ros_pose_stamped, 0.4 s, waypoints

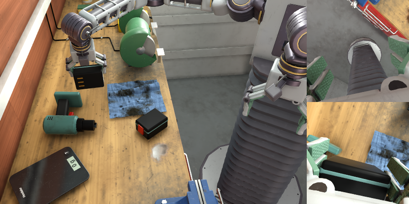R 419 -714 183, -26 -21 -94, -64 77 0, 108. L 507 -40 329, 0 0 -100, 0 -100 0, 112. Camera 1053 -66 807, -64 -36 -67, -49 87 0
right_pose: {position: {x: 0.4193, y: -0.7142, z: 0.1830}, orientation: {x: 0.335, y: -0.927, z: 0.057, w: 0.160}}
right_gripper: {position: 0.1077}
left_pose: {position: {x: 0.5070, y: -0.0396, z: 0.3291}, orientation: {x: -1.000, y: 0.000, z: 0.001, w: 0.001}}
left_gripper: {position: 0.1120}

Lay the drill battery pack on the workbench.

right_pose: {position: {x: 0.4906, y: -0.6170, z: 0.1600}, orientation: {x: 0.458, y: -0.874, z: 0.076, w: 0.143}}
right_gripper: {position: 0.0895}
left_pose: {position: {x: 0.5066, y: -0.0395, z: 0.3293}, orientation: {x: -1.000, y: 0.000, z: 0.001, w: 0.001}}
